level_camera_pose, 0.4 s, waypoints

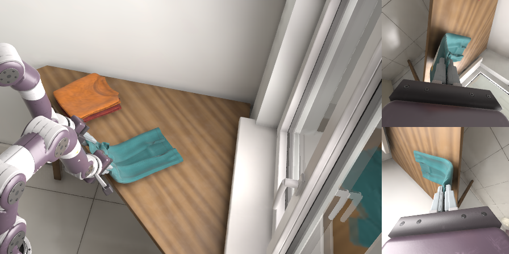R -98 1437 1011, 28 79 55, -59 59 -55, 7. L -161 1444 1117, 53 79 30, 59 -60 54, 7. Base. Camera 1604, 9 76 64, 99 -12 0
R475859503528579555441559445007 L460861529553579530559440554007 B500500500

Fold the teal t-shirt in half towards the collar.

R473850504521587544433545442004 L457852530541588524566453558005
